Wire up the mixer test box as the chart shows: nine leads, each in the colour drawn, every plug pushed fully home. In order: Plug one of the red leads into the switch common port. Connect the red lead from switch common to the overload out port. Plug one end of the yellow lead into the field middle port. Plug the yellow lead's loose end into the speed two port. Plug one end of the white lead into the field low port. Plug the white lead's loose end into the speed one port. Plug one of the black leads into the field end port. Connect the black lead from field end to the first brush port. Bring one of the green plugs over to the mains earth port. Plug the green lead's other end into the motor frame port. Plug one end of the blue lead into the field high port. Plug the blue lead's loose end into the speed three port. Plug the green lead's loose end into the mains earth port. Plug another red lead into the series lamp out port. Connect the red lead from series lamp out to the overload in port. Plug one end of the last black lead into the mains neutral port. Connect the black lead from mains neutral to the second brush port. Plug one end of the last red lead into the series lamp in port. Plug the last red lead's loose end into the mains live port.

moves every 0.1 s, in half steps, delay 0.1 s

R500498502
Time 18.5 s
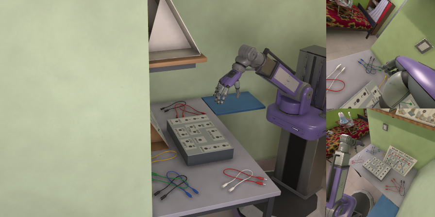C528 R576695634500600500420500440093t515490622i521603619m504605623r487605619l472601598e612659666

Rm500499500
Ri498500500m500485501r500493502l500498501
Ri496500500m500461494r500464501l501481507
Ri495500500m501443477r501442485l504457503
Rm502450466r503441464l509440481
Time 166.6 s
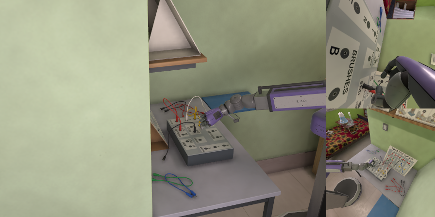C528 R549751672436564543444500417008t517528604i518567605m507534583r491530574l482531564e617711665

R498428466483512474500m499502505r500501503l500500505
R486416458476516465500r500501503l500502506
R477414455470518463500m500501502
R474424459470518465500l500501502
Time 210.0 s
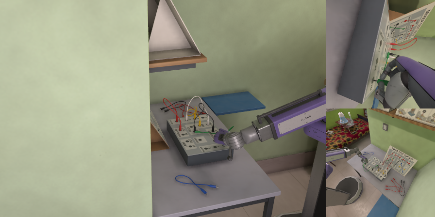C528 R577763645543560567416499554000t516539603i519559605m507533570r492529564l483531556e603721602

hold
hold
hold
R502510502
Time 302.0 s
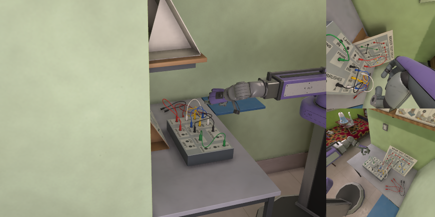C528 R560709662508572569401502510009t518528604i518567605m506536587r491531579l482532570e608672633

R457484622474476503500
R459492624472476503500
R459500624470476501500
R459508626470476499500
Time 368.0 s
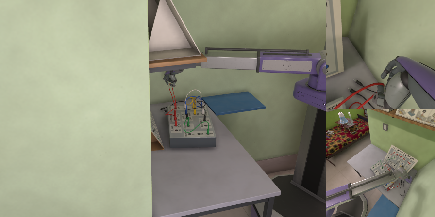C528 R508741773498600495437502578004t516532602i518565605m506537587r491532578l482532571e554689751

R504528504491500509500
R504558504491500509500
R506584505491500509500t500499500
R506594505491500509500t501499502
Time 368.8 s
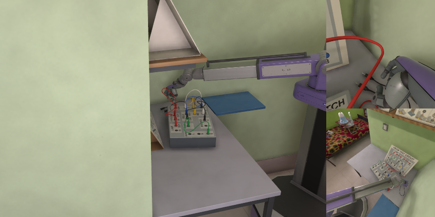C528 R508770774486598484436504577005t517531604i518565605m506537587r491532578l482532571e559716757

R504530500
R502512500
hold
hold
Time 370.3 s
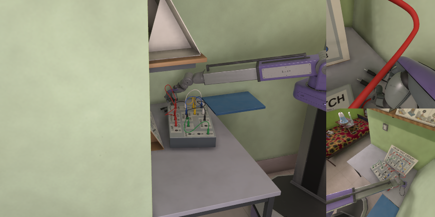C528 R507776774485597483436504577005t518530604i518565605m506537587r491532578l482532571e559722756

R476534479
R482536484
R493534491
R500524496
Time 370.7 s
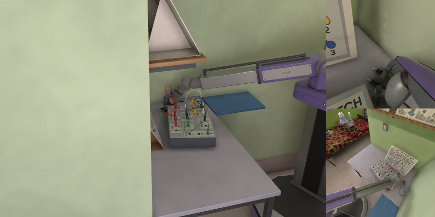C528 R503784770485597483435504576005t518530604i518565605m506537587r491532578l482532571e555728754

R502514498
R502506500
hold
Rt500502499i500499500
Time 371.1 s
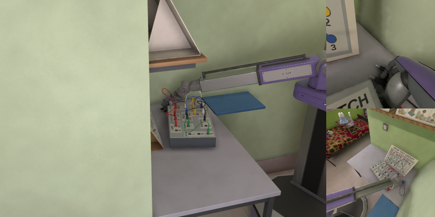C528 R503786770485597483435504576005t518530604i518564604m506537587r491532578l482532571e555730754

Rt500505500i500496500
hold
Rt500504500i500496500
Ri501496500
Ri500498500
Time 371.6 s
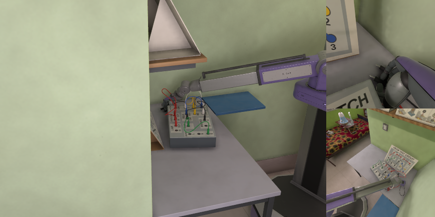C528 R503786770485597483435504576000t518535604i519560604m506537587r491532578l482532571e555730754

Rt500499499i500499499m500499499r500499499l501500500
Rt500502498i500497498m500498496r500499496l501499497
Rt500504497i501495497m500498496l502499496
Rm500498496r500499496l502499496
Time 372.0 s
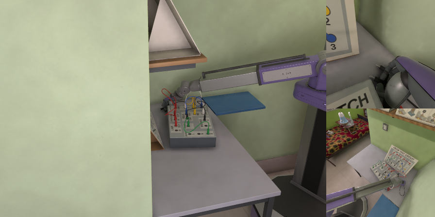C528 R503786770485597483435504576000t518536603i519558603m507535584r492531575l482531568e555730754

Rt500505498i501494497m500498496r500499496l502500496
Rt500503499i501496498m500498496r500499496l501499496
Rt500501500i501497500m500499496r500499496l501499496
Rt500502499i501496499m500499496r500499496l501500497
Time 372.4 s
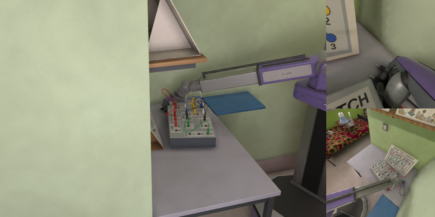C528 R503786770485597483435504576000t518537603i519558603m507533580r492530572l483531563e555730754

Rm500499496r500499496
Rt500503498i500495497m500499496r500499496l500501498
Rt500504498i501494497m500500496r500499496l500500498
Rt500505497r500500496l500500498
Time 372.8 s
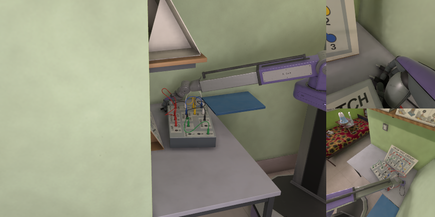C528 R503786770485597483435504576000t518537604i519558604m507532573r492528567l483531559e555730754

Rt500502499i501497499m500500499r500500499l501500500
R500498500t500500501i499500500m500500502r500500502l500500502
R500496500t500499500i499501500
R500496500t500499500l500500501
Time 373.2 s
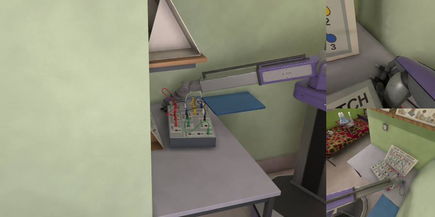C528 R503786770485597483435504576000t518536604i519559604m507532574r492528568l483531560e555730754

R502490500t500498500i500501500
R506478505i500501500
R513462511t500495500i500505501m500500501l500500501
R522448520t500493500i499507501m500500505r500501503l500500502
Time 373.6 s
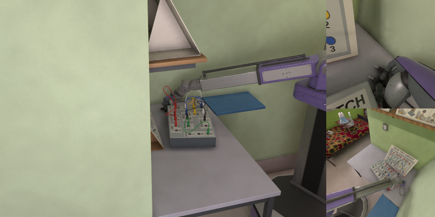C528 R505781772485597483435504576001t518532604i519563605m507532575r492529569l483531560e556727755

R529440529t499495500m500500506r500500504l500499505
R533438532m500503508r500501503l500501508
R531436529m500504507r499502505
R525440525m500501503r499502505
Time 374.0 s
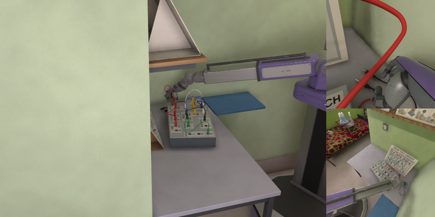C528 R510770777485597483435504576008t517528604i518567605m507534584r492530574l482531567e562716760

R516456516m499501502l500502504
R507476507m499501502l500501502
Rl500501502
Rm500501501
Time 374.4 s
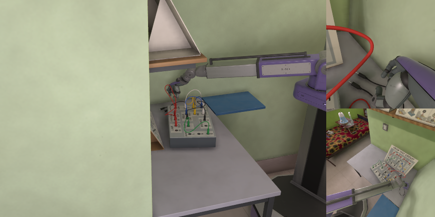C528 R512764779485597483435504576009t517528604i518567605m506536586r491531578l482532570e564711762

hold
R502498498500498500500t500502500i500498500
R505496492498490502500t500505500i500495499
R509494487496480504500
R512492481491468505500i501495499
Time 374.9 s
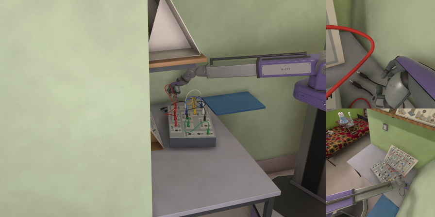C528 R513764778486597480430504571003t517532604i518564605m506536586r491531578l482532570e566711763

R515494475487460505500t500502500i501495499
R517500472485452506500i501495499
R520508468485448506500t500502500i500496499
R520518468483446508500t500503500i500496499
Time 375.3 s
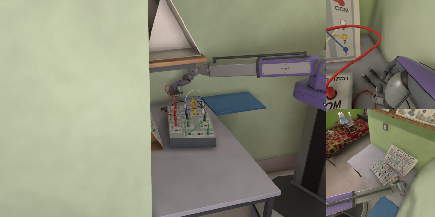C528 R517765771492594467409507541000t517535604i519557603m506536587r491531578l482532570e570712770

R520528466483444508500t500504500i500496499
R519536470483448508500t500504499i500496499
R515540471485454506500t500504499i500497499
R513536477487464505500t500503500i500498500
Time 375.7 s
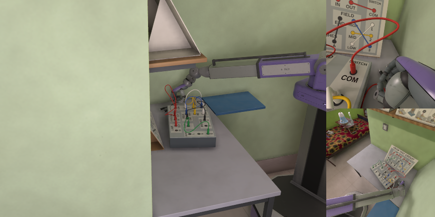C528 R520771765500590457401505511000t517539604i520554602m506536587r491531578l482532570e571721778

R510528481492472503500t500503500i500499500
R507516489494482501500t500503500
hold
Rt500503500
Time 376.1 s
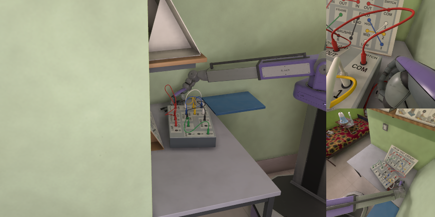C528 R521775763505588453400503497000t517541605i520554603m506536587r491531578l482532570e569725781

Rt500499499
Rt501500498i501497498m500499497r500499497l501500498
R501498494m500498496r500499496l501499497
R501498488t502508495i502492495m500498496r500499496l501499496
R502498484t501504498i501496498m500498496r500499496l502499496
R502498482t500502499i500499499m500498496r500499496l501500496
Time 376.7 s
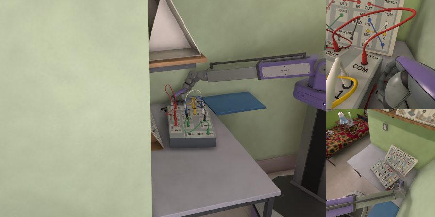C528 R521775761505588453400504497000t518541603i520551602m506534582r491530574l483531565e569725779

R500498478t500501499m500499496r500499496l501500497
R501498472500498500500t500501499r500499496
R500498466500494500500t501504498i501497498m500501499r500500497l500500501
R499498456500492500500t502512493i502491494m500501499l500500501
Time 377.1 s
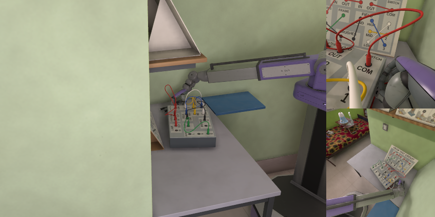C528 R521775759505588453400503496000t517541603i520552601m506533578r492529571l483531562e569725777

R498496445500492500500t503517488i503486489m500500497r500500497l501500499
R500496438500492500500t503516489i503486490m501499496r500499496l501500497
R501498434500492500500m501499496l501500497
R501500436500492500500m500499496r500500496l500500498
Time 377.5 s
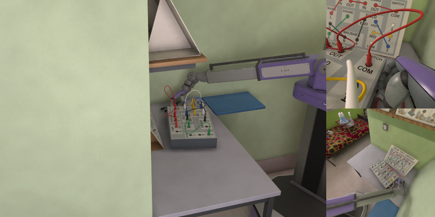C528 R520775753506588453400503492000t517543602i520552600m507533574r492528568l483531559e568725773

R501500436502492500500m500500496r500500497l500500498
R501500434502492500500r500500497
R501502430502492500500r500500497
R501504432502492498500m500500499l501500500
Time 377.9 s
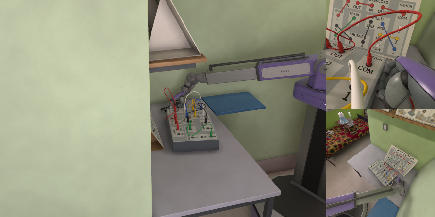C528 R520775748508588453401503489000t517543601i520552600m507533571r492528565l483531557e566725768

R502504440502492498500t503514490i503487490
R505504450t502510494i502490493m500499498r500500496l501500498
Rt501505497i501494496m500499498l500500497
Rt501499501i501499500m500499498
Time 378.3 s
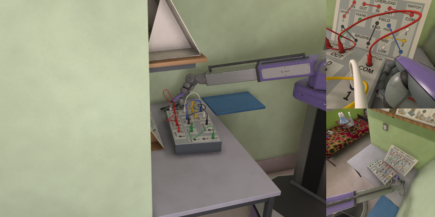C528 R519775743509588454401503486000t517543601i520552600m507532569r492528562l483531555e565725765

Rt500497502i500501501m500500499r500500499l500500501
Rm500501504r499501502l501500505
Ri500500502m500501507r499501505l501500507
Rt502507496i501494498m500501507r499501505l501500507
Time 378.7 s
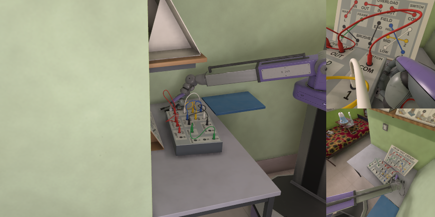C528 R520775742510588453401504486000t517541602i521553599m507532570r492529564l483531556e565725764

Rt503514491i502488494m500501503r500501501l501500504
R505502474t503516489i503487492m500500499r500500497l501500500
R506502462500496500500m500500497l501500498
R505502450500494500500t503514490m500500496r500500496
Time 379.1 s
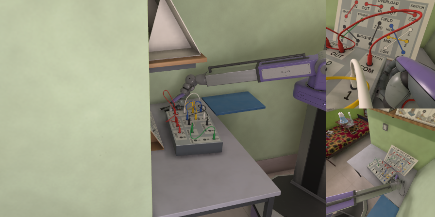C528 R519775741510588454401503486000t517543601i520552599m507533574r492529567l483531560e565725763

R506502440502492500500r500500496l500500499
R507502434502492500500t503515491i503486493l500500499
R509502435502492500500
R509502435502492500500i503486492m500499499
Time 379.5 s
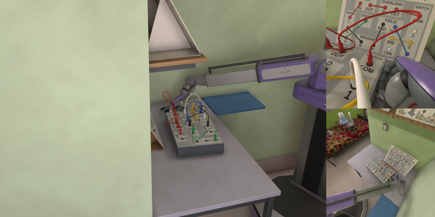C528 R519775735511588453402503482000t517543602i520552600m507533571r492529564l482530557e564725759

R509504437502492500500t503515490
R509504439502492500500m500500499
R509504439504492498500
R509504435504492498500
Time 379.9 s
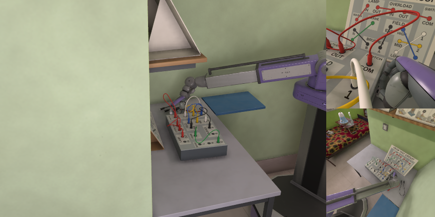C528 R520775730512588453402503479000t517543602i520552600m507533570r492529564l482530557e564725754

R509504431502492500500
R509504431502490500500t503513491i503487491l501501499
R509504435t502508495i502491495m500499498r500499497l501500497
R511504437502492498500t501503498i501495498
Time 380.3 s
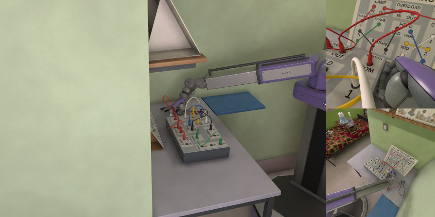C528 R520774723514588454403503476000t517543601i520552600m507533570r492529563l483531556e563725749

R512504447t501498501i501500501m500499498r500499497
R507504471502496500500t500497501i500501501m500500501r499501501l501500502
R503504492t501500500i500499501m499501505r499502504l501501506
R498498516t502509496i501494498m499501507r499501505l501501507
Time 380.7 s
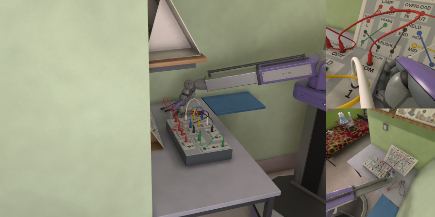C528 R520775718516588455404503473000t517540602i521551598m507532570r492529563l483531556e562725747

R489490545t503515491i502489494m500501504
R485484559t503516489i503488492m500501500r500500498l501500501
R490486539t503516489i503488491m500500497l501500499
Rr500500496l500500498
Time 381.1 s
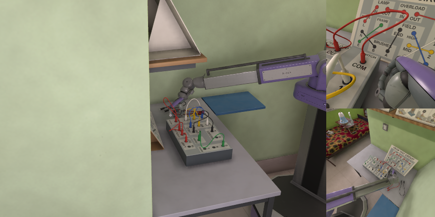C528 R518773726516588455404503473000t517542602i520551600m507533573r492529566l483531559e559723754

Ri503488490
Rt503516489i503487490m500500499
Rm500500499l501500500
Rt503512492i503490493m500499497r500499497l501500498
R502490500t502510493i502493494m500499498r500499498
